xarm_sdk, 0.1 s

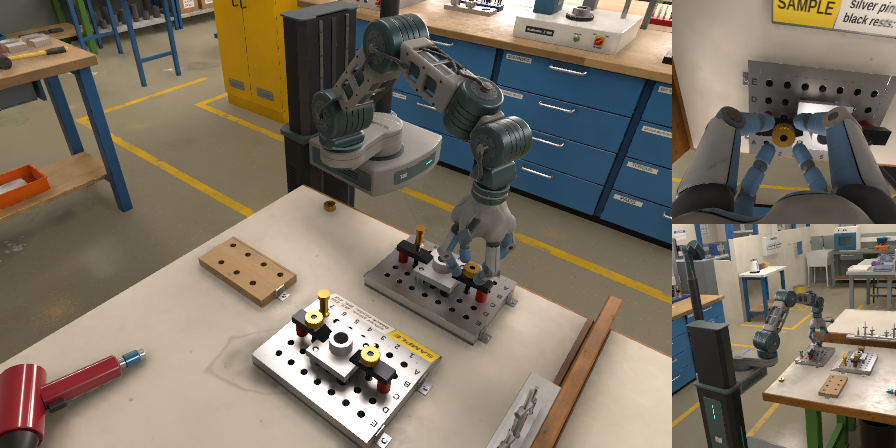R 532 -254 97, 0 0 -100, -84 55 0, 42, tips 0 -30 157, 31 0 157, 0 30 157, -31 0 157. Base. Camera 838 -917 703, -57 56 -60, 70 72 0
arm.set_servo_cartesian([532.3, -254.0, 96.9, -180.0, 0.2, -123.3])
arm.set_gripper_position(221)
arm.move_thumb(0.0, -30.2, 156.9)
arm.move_index(30.8, 0.0, 157.5)
arm.move_middle(0.0, 30.5, 157.1)
arm.move_ring(-30.6, 0.0, 157.4)
base.move(0.0, 0.0, 0.0)

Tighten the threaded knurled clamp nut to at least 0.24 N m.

arm.set_servo_cartesian([532.7, -254.3, 96.6, -180.0, 0.2, -123.6])
arm.set_gripper_position(196)
arm.move_thumb(0.0, -26.2, 156.9)
arm.move_index(25.8, 0.0, 157.5)
arm.move_middle(0.0, 26.5, 157.1)
arm.move_ring(-25.6, 0.0, 157.4)
base.move(-0.1, 0.0, 0.0)
